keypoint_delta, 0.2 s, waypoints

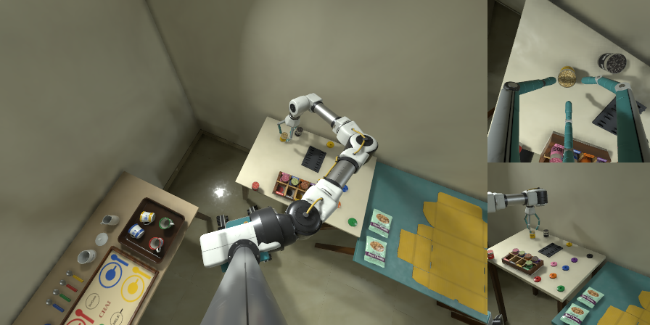R 273 1049 596, 0 100 -1, 90 0 -44, 62, tips 0 -37 200, 32 19 199, -32 18 200. Base. Camera 1142, 0 93 36, 100 0 0

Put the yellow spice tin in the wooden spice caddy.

R495507516499500503499501503t500500500i500500500m500500500 B500500500
